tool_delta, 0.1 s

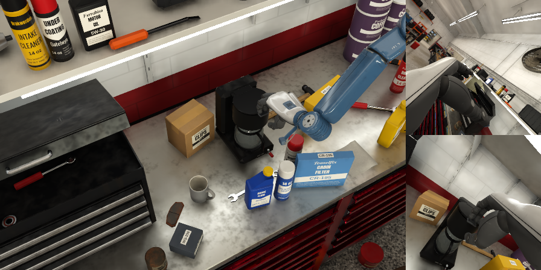R 212 1223 1094, -23 88 42, -43 -48 77, 46, tips 21 33 177, 33 100 178, 9 100 178, -14 57 94, -30 56 84. L 477 850 137, -55 -6 83, 79 28 54, 136, tips 21 15 175, 30 -148 177, 6 -149 178, -18 -150 173, -40 -147 146. Camera 1530, -2 77 64, 100 3 0

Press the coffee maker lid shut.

R499497504500500500501t500500500i500501500m500500500r500500500l500500500 L500500499500500500500
